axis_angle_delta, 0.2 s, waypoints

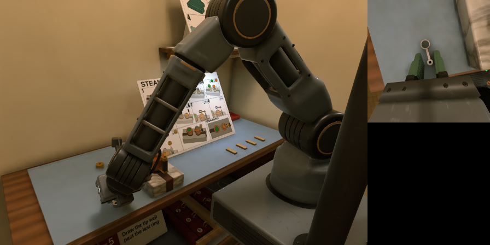R 356 368 900, 65 -6 -76, -10 -99 0, 25. Base. Camera -129 553 1291, 71 -60 -36, -64 -77 3

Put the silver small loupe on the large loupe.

position: 0.5 -0.1 -1.4; rotation: -0.06 0.02 -1.00 0.5
base: 0.0 0.0 0.0
